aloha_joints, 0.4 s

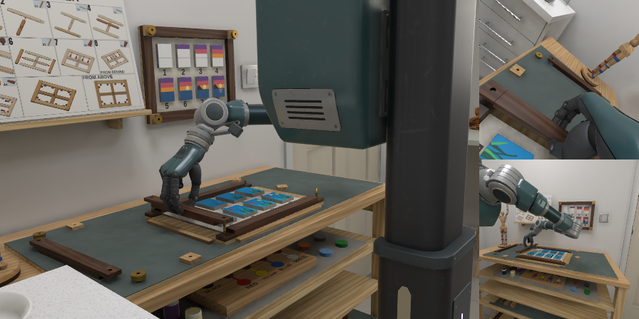R joints 55 41 -71 109 83 -60 -32, 436 5 68, 0 1 -100, 1 100 1, 22, tips 15 28 124, 24 65 125, 6 65 125, -10 38 58, -22 42 51. Torso joints 701. Base. Camera -322 611 357, 68 -71 -19, -73 -69 -4
[0.959, 0.721, -1.232, 1.901, 1.441, -1.049, -0.553, 0.23, 0.015, 0.028, 0.124, 0.024, 0.065, 0.125, 0.006, 0.065, 0.125, -0.010, 0.038, 0.058, -0.022, 0.042, 0.051, 0.701, 0.000, 0.000, 0.000]

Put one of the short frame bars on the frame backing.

[0.941, 0.715, -1.241, 1.886, 1.428, -1.033, -0.567, 0.07, 0.019, 0.063, 0.109, 0.021, 0.046, 0.118, 0.006, 0.049, 0.117, -0.010, 0.038, 0.058, -0.021, 0.042, 0.051, 0.701, 0.000, 0.000, 0.000]
